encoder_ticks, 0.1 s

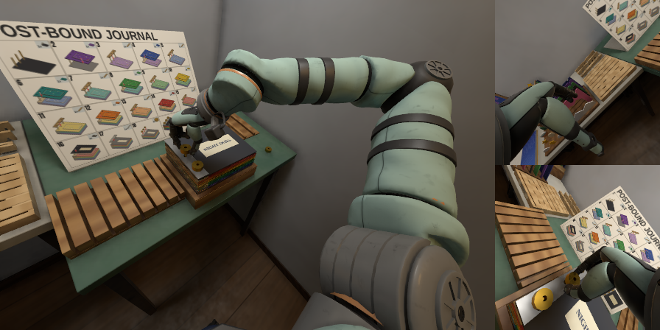R joints 142 94 -115 128 -108 56 -155, 508 -218 125, -1 0 -100, 90 43 -1, 10, tips 13 24 104, 12 56 105, 5 38 53. L joints 91 105 -30 134 132 -106 93, 431 270 233, 0 0 -100, -100 0 0, 81, tips 13 10 103, 18 -89 104, 3 -90 105. Torso joints 110. Base. Head -44 32. Camera 224 -63 410, 41 -59 -69, -66 -72 22
3658,3118,743,3507,825,2683,285,10,13,24,104,12,56,105,5,38,53,3079,3243,1709,3567,3549,845,3102,81,13,10,103,18,-89,104,3,-90,105,110,0,0,2048,1545,2406

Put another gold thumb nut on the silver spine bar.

3654,3116,742,3508,819,2679,292,0,14,36,101,14,42,101,5,38,53,3079,3243,1709,3567,3549,845,3102,81,13,10,103,18,-89,104,3,-90,105,110,0,0,2048,1545,2407
